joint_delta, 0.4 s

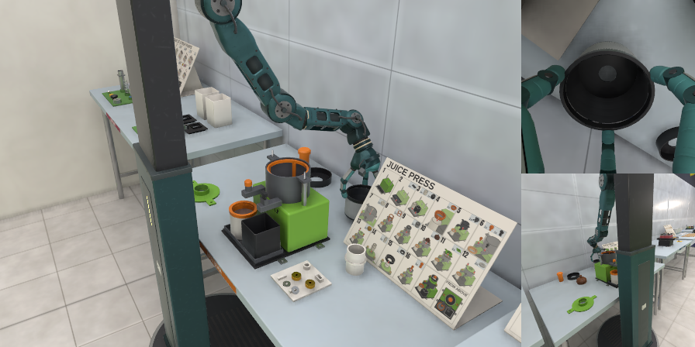R joints 8 23 55 -41 -66 -100, 508 -124 104, 0 0 -100, -27 96 0, 109, tips 0 -63 153, 53 31 153, -54 31 153. Torso joints 811. Base. Camera -348 -1144 860, 38 80 -46, 90 -44 -2

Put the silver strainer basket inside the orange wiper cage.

R496400845562341289485t500509500i487493500m512493500 B500500500
